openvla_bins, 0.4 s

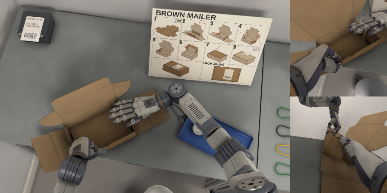R -58 98 1281, -57 52 64, -76 -3 -65, 27, tips 52 106 72, 26 144 97, 4 153 102, -18 145 98, -40 124 84. L -184 204 1192, 31 36 88, 38 80 -47, 0, tips 15 -39 124, 21 -51 126, 4 -52 125, -12 -51 121, -27 -48 109. Camera 1245, -1 -33 -94

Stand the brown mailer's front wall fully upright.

128 128 128 128 128 128 82 129 127 128 128 128 128 128 128 128 128 128 128 128 127 128 128 128 128 128 128 128 0 128 128 128 128 128 128 128 128 128 128 128 128 128 128 128
